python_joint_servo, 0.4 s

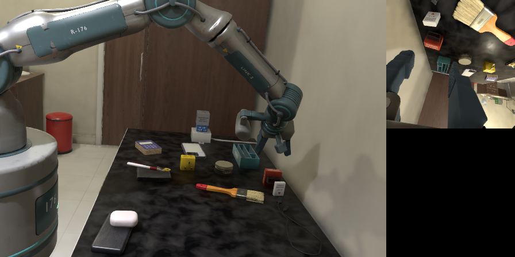R joints -9 60 68 53 56 -111, 721 274 970, 2 67 -74, -100 5 1, 72. Torso joints 266. Base. Camera 413 -769 1309, 8 96 -27, 99 -6 10
arm.servo_j([-0.156, 1.049, 1.194, 0.923, 0.971, -1.940])
arm.gripper.move(0.072)
torso.move(0.266)
base.move(0.000, 0.000, 0.000)

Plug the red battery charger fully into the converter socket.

arm.servo_j([-0.223, 1.176, 1.059, 0.908, 0.905, -1.869])
